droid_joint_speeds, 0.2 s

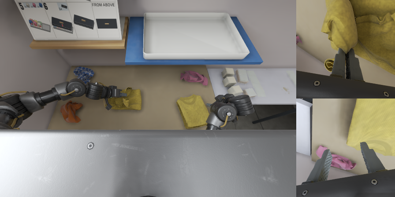R joints -1 -8 25 126 42 -99 -103, 397 -395 888, 47 1 -88, -51 82 -27, 55. L joints 40 47 -74 108 -35 -22 111, 462 158 857, 30 -56 -77, 23 83 -51, 4. Torso joints 844. Base. Head 0 64. Camera 112 0 1518, 44 0 -90, 0 -100 0

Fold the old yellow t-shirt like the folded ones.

[0.00, 0.00, 0.00, 0.00, 0.00, 0.00, 0.00, 0.50, -0.02, 0.11, 0.04, -0.23, -0.05, 0.39, -0.03, 0.99, 0.000, 0.000, 0.000, 0.00, 0.00, 0.00]
